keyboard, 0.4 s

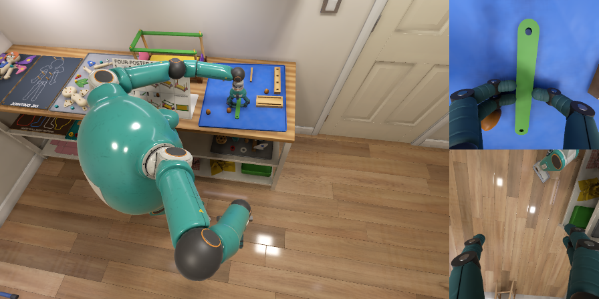R 8 960 204, 0 100 1, -3 -1 100, 126, tips 0 -75 146, 12 74 147, -12 74 147. L 23 1020 888, 1 100 -1, 99 -1 -10, 21, tips 0 20 130, 12 -19 131, -12 -19 131. Base. Camera 1024, -5 86 51, 100 5 0

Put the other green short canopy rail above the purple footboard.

L> x18 thumb 0 -16 -11 index 0 15 -8 middle 0 15 -7
